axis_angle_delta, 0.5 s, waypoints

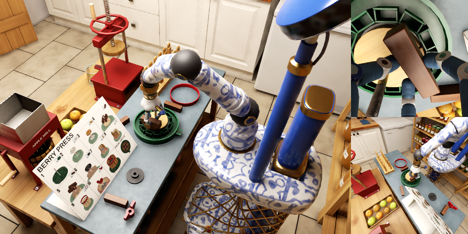R 468 9 111, 1 -1 -100, 84 55 0, 30, tips 0 -21 146, 23 13 147, -19 9 145. Base. Camera -25 831 1164, 28 -62 -74, -91 -42 1

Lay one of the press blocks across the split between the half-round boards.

position: 0.0 -0.5 -0.3; rotation: 0.95 -0.17 0.28 0.3; gripper: 1.6; thumb: 0.0 0.2 -0.1; index: -0.7 -0.4 -0.3; middle: 0.4 0.1 -0.1
base: 0.0 0.0 0.0
